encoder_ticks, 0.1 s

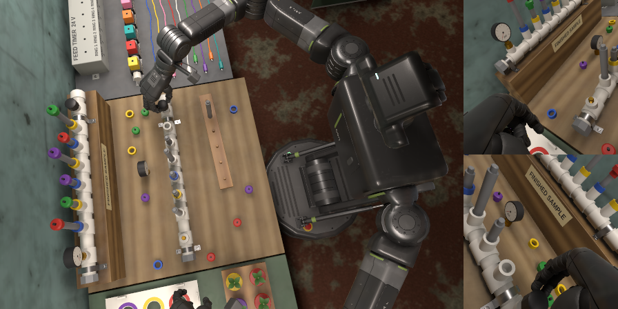R joints 94 56 -75 91 86 -63 5, 596 -262 97, -1 2 -100, 86 51 1, 24, tips 14 26 125, 23 66 125, 6 66 125, -10 43 56, -22 42 51. L joints 83 54 -45 82 92 -83 -2, 575 303 163, -12 -21 -97, -87 50 0, 26, tips 15 -19 124, 15 -76 125, 6 -44 74, -10 -41 66, -21 -40 59. Torso joints 180. Base. Camera 464 193 991, -6 -27 -96, -98 19 0
3118,2688,1196,3088,3021,1330,2101,24,14,26,125,23,66,125,6,66,125,-10,43,56,-22,42,51,2995,2668,1534,2983,3094,1099,2029,26,15,-19,124,15,-76,125,6,-44,74,-10,-41,66,-21,-40,59,180,0,0,2048

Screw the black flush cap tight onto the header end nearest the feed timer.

3108,2690,1199,3080,3031,1339,2093,9,15,44,120,22,58,123,6,56,121,-11,42,56,-22,42,51,2995,2668,1534,2983,3094,1099,2029,26,15,-19,124,15,-75,125,6,-44,74,-10,-41,66,-21,-39,59,180,0,0,2048
